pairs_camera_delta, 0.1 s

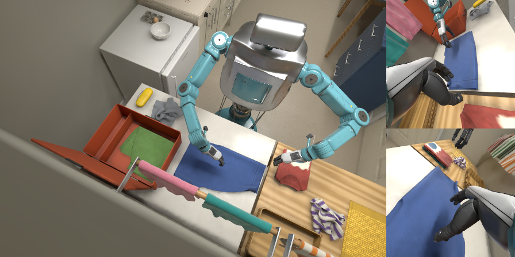R 113 164 1206, -2 40 91, 84 51 -21, 93, tips 15 -7 124, 21 101 125, 4 101 125. L 467 173 1130, -1 41 91, 99 -15 8, 50, tips 15 -14 124, 21 -80 126, 4 -79 125. Base. Camera 1278, 2 -41 -91

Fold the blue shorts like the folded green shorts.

R: position x=+19 y=+27 z=+23 rotation rx=-0.6 ry=-1.7 rz=-3.6 thumb thumb_x=+0 thumb_y=+0 thumb_z=+0 index index_x=+0 index_y=+0 index_z=+0 middle middle_x=+0 middle_y=+0 middle_z=+0 | L: position x=+0 y=+0 z=+0 rotation rx=+0.0 ry=+0.0 rz=+0.0 grip=+1 thumb thumb_x=+0 thumb_y=+0 thumb_z=+0 index index_x=+0 index_y=-1 index_z=-1 middle middle_x=+0 middle_y=+0 middle_z=+0 | base forward=+0 left=+0 turn_left=+0.0
